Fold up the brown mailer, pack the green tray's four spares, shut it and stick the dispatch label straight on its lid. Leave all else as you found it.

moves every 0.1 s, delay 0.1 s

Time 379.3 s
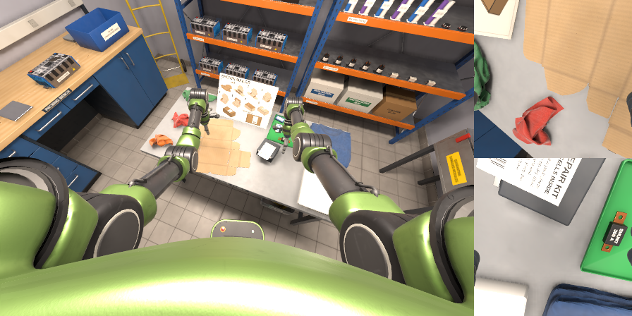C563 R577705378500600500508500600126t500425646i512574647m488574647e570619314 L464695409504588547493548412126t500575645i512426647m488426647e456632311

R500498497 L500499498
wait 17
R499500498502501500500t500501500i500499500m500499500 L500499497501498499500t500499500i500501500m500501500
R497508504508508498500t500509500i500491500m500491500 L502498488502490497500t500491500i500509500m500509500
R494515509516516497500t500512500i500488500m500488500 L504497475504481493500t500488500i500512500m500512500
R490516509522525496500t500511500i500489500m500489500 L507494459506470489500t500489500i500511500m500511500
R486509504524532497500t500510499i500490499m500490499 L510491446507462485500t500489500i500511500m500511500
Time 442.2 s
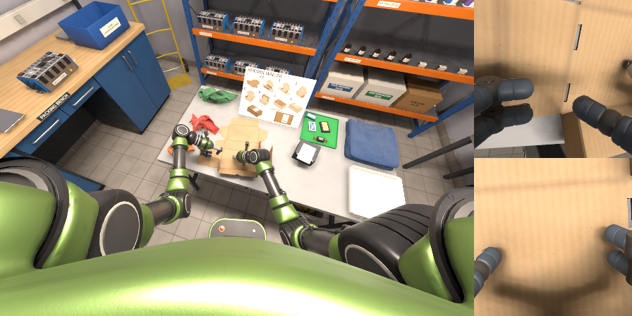C563 R519715354508592538599497487090t500446645i512552647m488555645e559657249 L474707357534594497593466490029t500524629i512477630m488477631e449653276

L467508506500502506500
L454513510501503508500
L448516512501502508500
L448521511501502508500
L452525509501501507500
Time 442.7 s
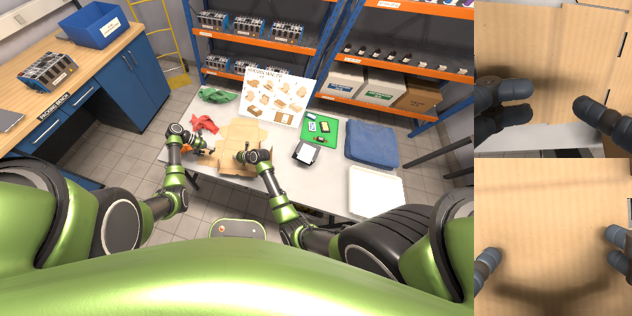C563 R519715354508592538599497487090t500446645i512552647m488555645e559657249 L461711360527596497595473488029t500524629i512477630m488477631e446652280

L467525506
L484522503
L498515500
L505508500
L508503499
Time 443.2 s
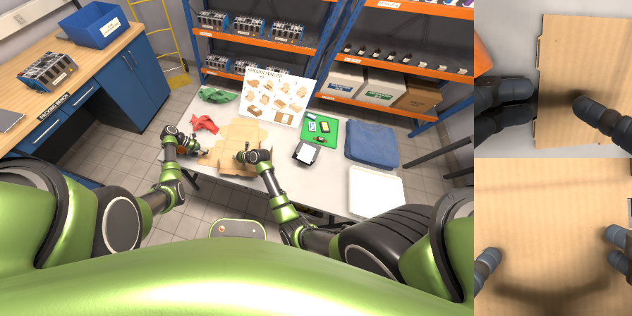C563 R520715354508592538599497487090t500446645i512552647m488555645e560657249 L451719362523597497597477487029t500524629i512477630m488477630e443650285

L509501499
L508496499499500499500
L506490499499500498500
L507483499499500497500
L509477498500500496500i500502500
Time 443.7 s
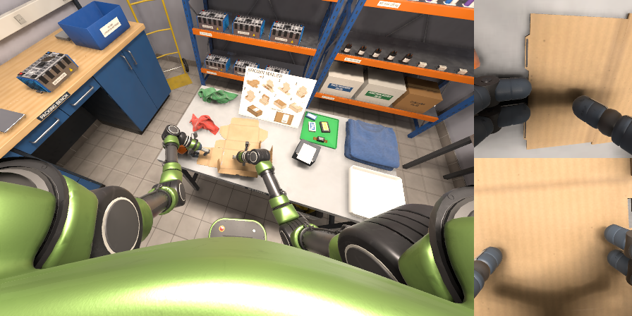C563 R520715354508592538599497487090t500446645i512552647m488555645e560657249 L453718362523597497596477487032t500524629i512475631m488475631e444650284

L515472498500500495500
L521470497499500495500i500504499m500504499
L529471496499500494500i500505499m500506499
L535475495499500493500i500507498m500507498
L542483494499500493500i500508498m500509498
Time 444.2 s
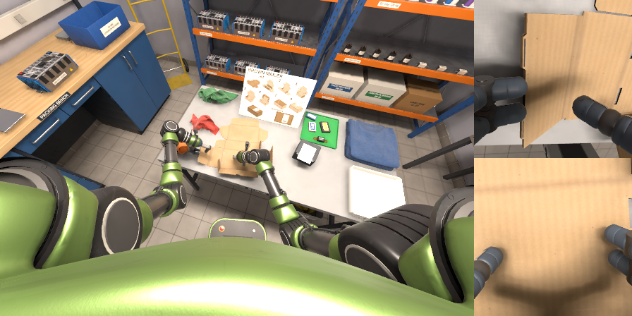C563 R520715354508592538599497487089t500447645i512552647m488556645e560657249 L459707362528596497595472488034t500524629i512472631m488472631e445651283

L546492494499500493500i500508499
L544504494m500505501
L541513495499500497500
L537521496i500497503m500498503
L534526496i500495503m500496503
